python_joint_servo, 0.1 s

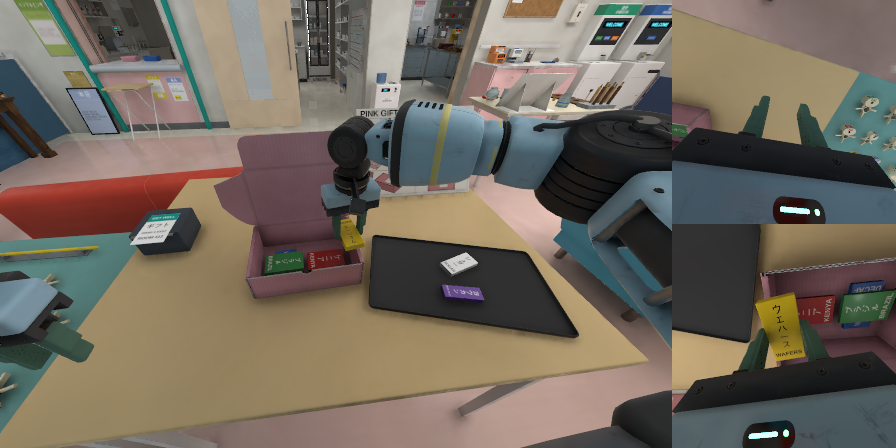R joints 133 21 -103 79 103 -83 48, 587 -105 897, 0 0 -100, -14 99 0, 44. L joints 142 73 -98 131 103 -95 58, 380 318 939, 0 -1 -100, 0 100 -1, 40. Torso joints 344. Base. Head -9 41. Camera 218 -14 1252, 74 -12 -66, -16 -99 0
right.servo_j([2.326, 0.361, -1.805, 1.374, 1.791, -1.451, 0.840])
right.gripper.move(0.044)
left.servo_j([2.482, 1.281, -1.716, 2.284, 1.789, -1.651, 1.006])
left.gripper.move(0.040)
torso.move(0.344)
base.move(0.000, 0.000, 0.000)
head.move(-0.165, 0.721)

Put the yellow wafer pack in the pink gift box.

right.servo_j([2.289, 0.235, -1.817, 1.256, 1.787, -1.425, 0.953])
right.gripper.move(0.041)
left.servo_j([2.484, 1.280, -1.715, 2.284, 1.791, -1.652, 1.007])
torso.move(0.343)
